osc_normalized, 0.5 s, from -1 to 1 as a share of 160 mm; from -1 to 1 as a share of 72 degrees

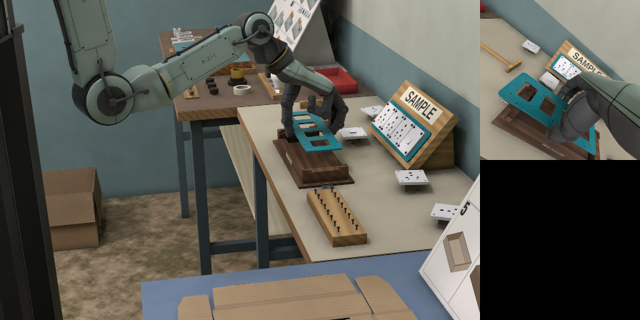R 506 256 65, 0 0 -100, 97 24 0, 74, tips 20 9 149, 31 101 150, 8 102 150, -13 52 68. Base. Camera 528 -1388 619, -10 93 -36, 99 9 -4

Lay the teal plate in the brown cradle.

[-0.013, -0.223, -0.055, 0.006, 0.000, 0.001, -0.03, -0.005, -0.011, 0.000, 0.003, 0.007, 0.000, 0.000, 0.000, 0.000, 0.000, 0.000, 0.000, 0.000, 0.000, 0.000]
